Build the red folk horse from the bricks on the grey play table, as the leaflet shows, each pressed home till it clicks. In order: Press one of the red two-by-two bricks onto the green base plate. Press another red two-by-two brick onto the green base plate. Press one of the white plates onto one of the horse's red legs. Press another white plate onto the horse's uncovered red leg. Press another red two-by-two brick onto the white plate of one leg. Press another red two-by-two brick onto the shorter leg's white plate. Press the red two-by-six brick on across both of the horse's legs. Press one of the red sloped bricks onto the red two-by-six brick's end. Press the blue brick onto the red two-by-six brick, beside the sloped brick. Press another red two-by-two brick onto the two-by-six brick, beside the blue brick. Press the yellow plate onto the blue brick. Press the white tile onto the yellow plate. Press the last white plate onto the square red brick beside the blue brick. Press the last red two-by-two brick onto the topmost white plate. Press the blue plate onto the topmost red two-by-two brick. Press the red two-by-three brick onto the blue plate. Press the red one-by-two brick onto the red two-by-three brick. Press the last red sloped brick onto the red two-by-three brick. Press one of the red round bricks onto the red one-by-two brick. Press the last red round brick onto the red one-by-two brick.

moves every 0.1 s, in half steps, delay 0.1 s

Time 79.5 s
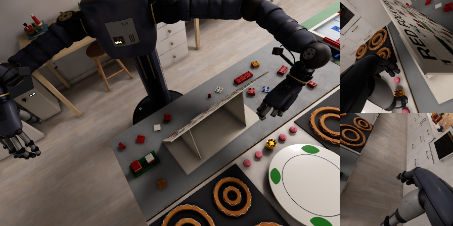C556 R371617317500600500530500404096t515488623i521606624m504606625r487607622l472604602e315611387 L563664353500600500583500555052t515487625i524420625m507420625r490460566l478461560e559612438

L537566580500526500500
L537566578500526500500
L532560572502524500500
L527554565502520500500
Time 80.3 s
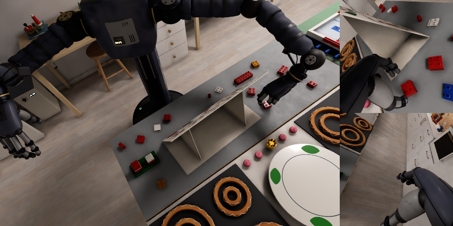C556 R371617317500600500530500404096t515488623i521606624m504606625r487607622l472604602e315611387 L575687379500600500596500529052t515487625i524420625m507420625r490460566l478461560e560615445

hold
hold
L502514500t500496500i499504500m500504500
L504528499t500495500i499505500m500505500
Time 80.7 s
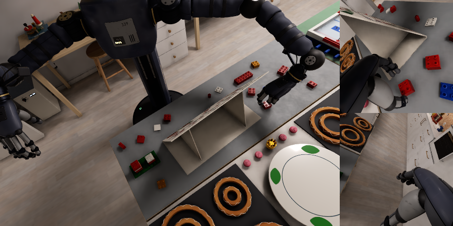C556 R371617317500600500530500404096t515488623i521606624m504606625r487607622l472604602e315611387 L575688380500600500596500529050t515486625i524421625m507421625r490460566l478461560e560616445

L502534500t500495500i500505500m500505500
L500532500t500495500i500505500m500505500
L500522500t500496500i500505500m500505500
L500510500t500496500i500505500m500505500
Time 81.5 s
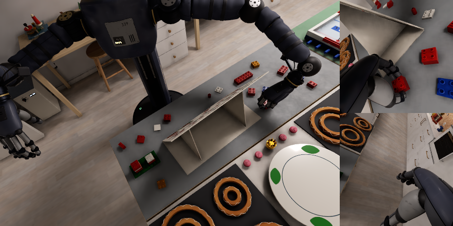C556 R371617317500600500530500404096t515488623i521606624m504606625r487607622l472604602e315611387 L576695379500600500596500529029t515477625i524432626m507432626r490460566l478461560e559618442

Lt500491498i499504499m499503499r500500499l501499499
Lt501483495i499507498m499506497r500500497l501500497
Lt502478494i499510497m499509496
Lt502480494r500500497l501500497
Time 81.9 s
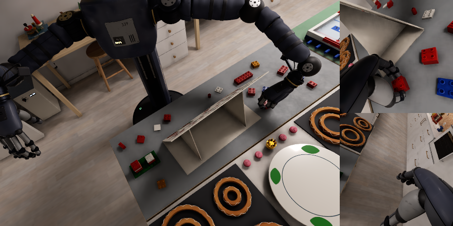C556 R371617317500600500530500404096t515488623i521606624m504606625r487607622l472604602e315611387 L576695379500600500596500529026t515474624i524433626m506433625r490460563l479461557e559618442

Lt502480494i499511496m500511496r500500497l501500497
Li499511497r500500497
Lr500500497l500500498
Lt502479494r500500497l500500498
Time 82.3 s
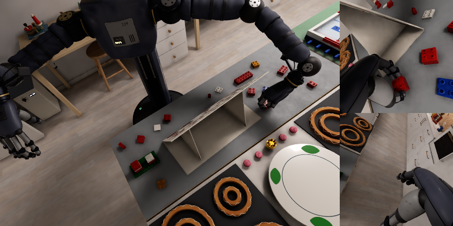C556 R371617317500600500530500404096t515488623i521606624m504606625r487607622l472604602e315611387 L576695379500600500596500529026t515475624i524434625m507433625r490460560l479461554e559618442

L500494500
L499476496500498500500m499510497r500499498l500499498
L497456490500492500500
L492434473500480500500
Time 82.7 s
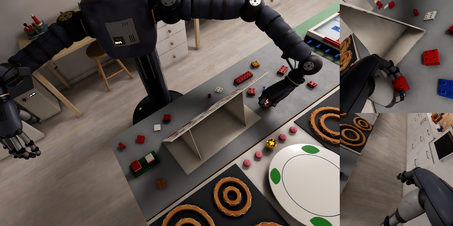C556 R371617317500600500530500404096t515488623i521606624m504606625r487607622l472604602e315611387 L576690378500600500595500532026t515475624i524433625m506433625r490460558l479460552e560616444

L490420455500470500500i498511497r499499499l500499499
L488414443500466500500
L488414439500466500500
L485414435500468500500r500498499l500499499
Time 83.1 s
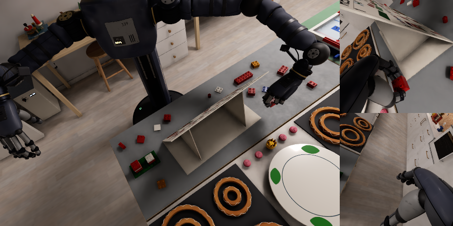C556 R371617317500600500530500404096t515488623i521606624m504606625r487607622l472604602e315611387 L573670365500600500583500556026t515475624i524433625m506433625r490459557l478459551e560613445

L483414436500468500500e500484482
L483414436500468500500e497484478
L479416436498470500500e498486472
L467420440500474500500e496486472
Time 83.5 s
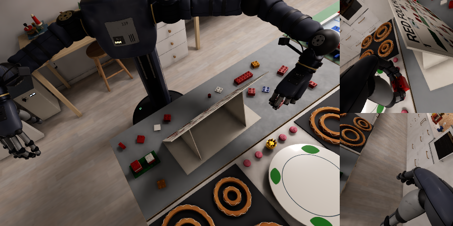C556 R371617317500600500530500404096t515488623i521606624m504606625r487607622l472604602e315611387 L569653353500600500570500572026t515475624i524433625m506433625r490457556l478458551e559610440

L460420443500476500500e492484473
L448422449500476500500e492484475
L437426454498478500500e493480481
L426434462498482500500e495484478
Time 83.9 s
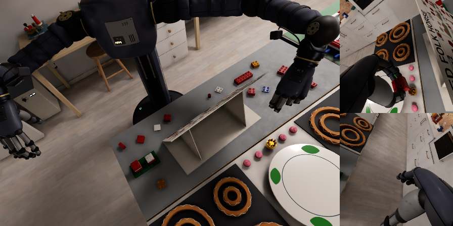C556 R371617317500600500530500404096t515488623i521606624m504606625r487607622l472604602e315611387 L556634340500600499554500584026t515475624i524433625m506433625r490457556l478458551e558606434

L417442469500484502500e493486481
L410452478500484502500
L403456483500484500500
L400462490500486500500
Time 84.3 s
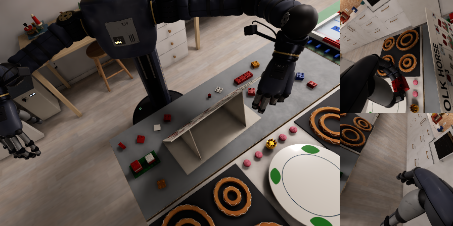C556 R371617317500600500530500404096t515488623i521606624m504606625r487607622l472604602e315611387 L539625336500600500545500589026t515475624i524433625m506433625r490457556l478458551e557603430

L398466492500488502500
L398470494500488502500
L396472494500488500500
L394478495500490500500e483480466
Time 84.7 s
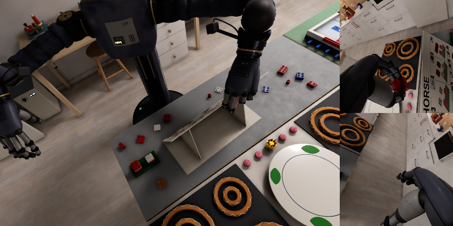C556 R371617317500600500530500404096t515488623i521606624m504606625r487607622l472604602e315611387 L516618334500600500537500593026t515475624i524433625m506433625r490457556l478458551e554601424

L394484493500490502500e479472463
L394490491500488502500e474478455
L394500491500488500500e469482450
L395512488500486500500
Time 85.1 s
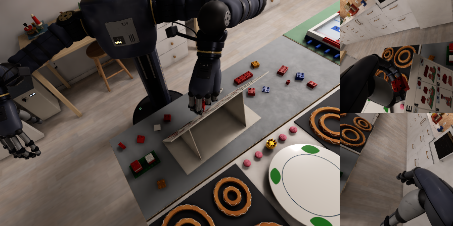C556 R371617317500600500530500404096t515488623i521606624m504606625r487607622l472604602e315611387 L493616332499600500529501596026t515475624i524433625m506433625r490457556l478458551e548595414

L397520486500484502500
L399530484498484502500
L403540483498482500500
L409552482500480500500
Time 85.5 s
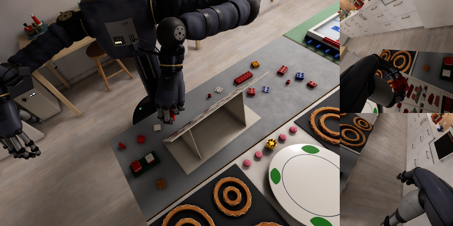C556 R371617317500600500530500404096t515488623i521606624m504606625r487607622l472604602e315611387 L471623329499600499517501599026t515475624i524433625m506433625r490457556l478458551e538594401

L413558482500478500500e440498444
L419566481500476500500
L425572484500474500500
L436584487500472500500
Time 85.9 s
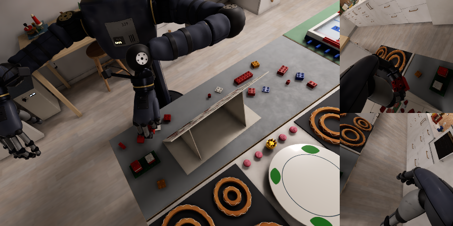C556 R371617317500600500530500404096t515488623i521606624m504606625r487607622l472604602e315611387 L453637325500600499499501600026t515475624i524433625m506433625r490457556l478458551e524595389

L444590488498470500500
L454594488498468502500
L467598493498466502500e443540470
L479604497500464500500
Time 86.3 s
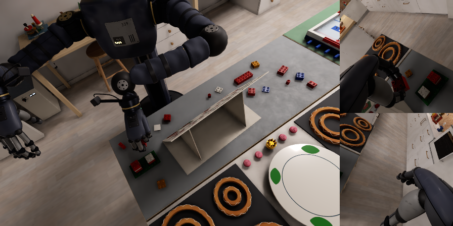C556 R371617317500600500530500404096t515488623i521606624m504606625r487607622l472604602e315611387 L442658322499600499475501597026t515475624i524433625m506433625r490457556l478458551e511604381

L490604497500464500500
L496596499498468500500
L500584500498472500500e464544491
L500560502500480500500
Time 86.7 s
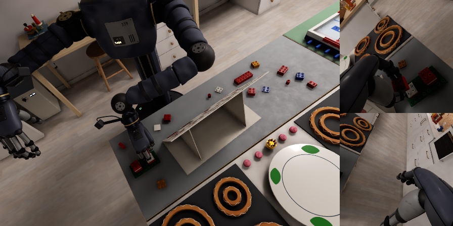C556 R371617317500600500530500404096t515488623i521606624m504606625r487607622l472604602e315611387 L441679322500600498452501588026t515475624i524433625m506433625r490457556l478458551e502616378

L500538502500488500500
L500520502500494500500
L500508500
L500502500
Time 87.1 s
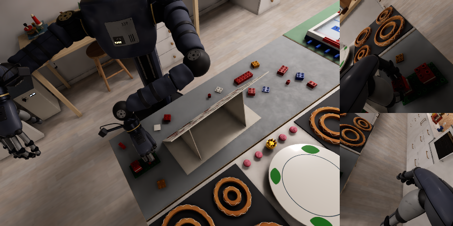C556 R371617317500600500530500404096t515488623i521606624m504606625r487607622l472604602e315611387 L441685322500600498447501585026t515475624i524433625m506433625r490457556l478458551e500619377

L500502500
hold
hold
Lt501480494m500510496
hold
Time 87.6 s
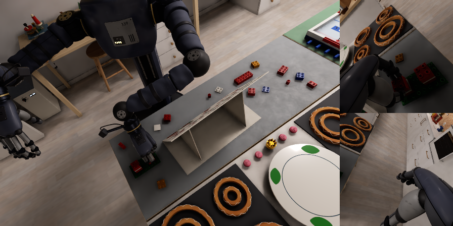C556 R371617317500600500530500404096t515488623i521606624m504606625r487607622l472604602e315611387 L441685322500600498447501585026t515475624i524433625m506433625r490457556l478458551e500619377

hold
L500504500502500498500t503470490i498516495m500515494l500500501
L502506500t504465486i498519493m499517492
L502508502t504464485m499518492
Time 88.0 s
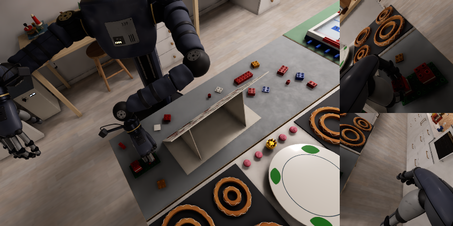C556 R371617317500600500530500404096t515488623i521606624m504606625r487607622l472604602e315611387 L441685322501600499447501585026t515475624i524434625m507434625r490457556l478458551e499619377

L502506500
L500506500t504464485l501500500
L500508500
L500512500
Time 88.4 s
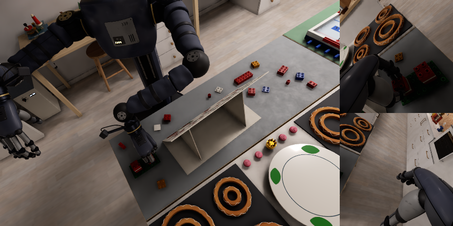C556 R371617317500600500530500404096t515488623i521606624m504606625r487607622l472604602e315611387 L441686322501600499447501585025t515474624i525434625m507434625r490457556l478458551e499620377

L500518500502500500500
L500526500
L500528500
L500528502
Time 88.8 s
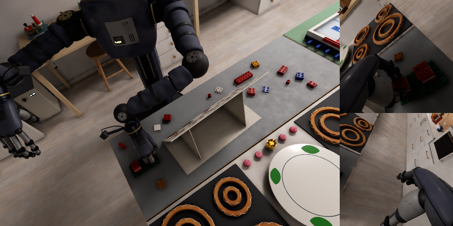C556 R371617317500600500530500404096t515488623i521606624m504606625r487607622l472604602e315611387 L441688322501600499447501585025t515475624i524435625m507434624r490457556l478458551e498621377

L500526502504500499500
L500518502
L500510502502500500500
L500510502
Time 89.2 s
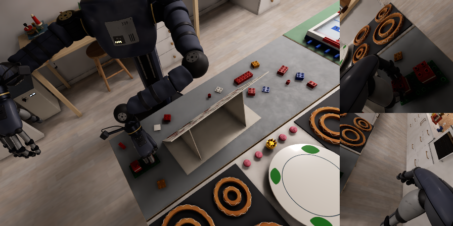C556 R371617317500600500530500404096t515488623i521606624m504606625r487607622l472604602e315611387 L441688322501600500446501584025t515474624i524435625m507434624r490457556l478458551e499621377

L500510502
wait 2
L500506502t503472490i498514496m499513495
L500504502t501490498i499505499m499505499
L500502502500502498500t500501500i500499500m500499500
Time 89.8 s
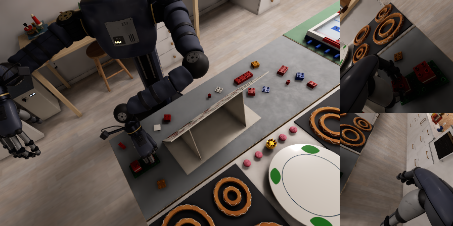C556 R371617317500600500530500404096t515488623i521606624m504606625r487607622l472604602e315611387 L441687322501600499446501584026t515475624i525434625m507434625r490457556l478458551e499621377

L500500502t500502500i500498500m500498500
L500500500500500500500t500503500i500497500m500497500
L500494500500500500500t500504500i500496500m500496500
L500476500500504500500t500512500i500488500m500489500r500501502l501502502e506482499
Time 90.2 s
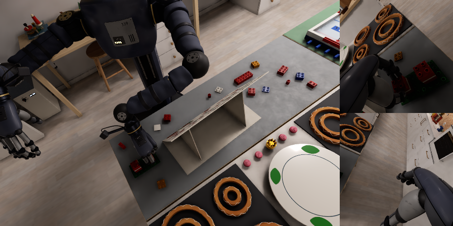C556 R371617317500600500530500404096t515488623i521606624m504606625r487607622l472604602e315611387 L441687322501600499447501585033t515478624i525431625m507430625r490457556l478458551e499621377

L500456500500510500500t500510500r500502506l501503503e514468500
L500440500500522500500t500506500i499493500r500501504l500502506e527464504
L500432502500532500500i499498500m499497500r500501503e535458507
L505428503500536500500r500500502e540456511
